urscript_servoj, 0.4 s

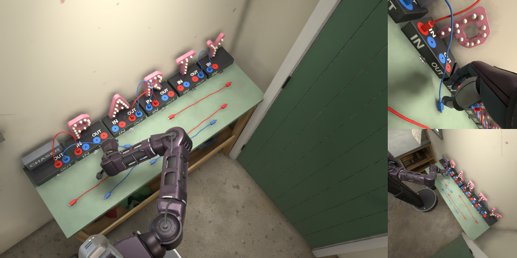R joints 80 48 -112 114 24 -81 82, 499 -222 930, 5 -38 -92, 100 -6 8, 21, tips 13 23 104, 20 56 105, 5 57 105, -8 33 56, -18 33 50. Torso joints 744. Base. Camera -17 -51 2285, 26 -34 -90, -62 -78 11
servoj([1.3942, 0.8391, -1.9544, 1.9912, 0.4151, -1.4067, 1.4314])
rq_move(188)
set_thumb([0.013, 0.023, 0.104])
set_index([0.020, 0.056, 0.105])
set_middle([0.005, 0.057, 0.105])
set_ring([-0.008, 0.033, 0.056])
set_little([-0.018, 0.033, 0.050])
set_torso([0.744])
set_base([0.000, 0.000, 0.0000])

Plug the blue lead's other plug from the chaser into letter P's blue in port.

servoj([1.5566, 0.7085, -2.1806, 1.8169, 0.6557, -1.4232, 1.7417])
rq_move(187)
set_middle([0.005, 0.056, 0.105])
set_little([-0.018, 0.033, 0.051])
set_base([0.000, 0.000, -0.0001])
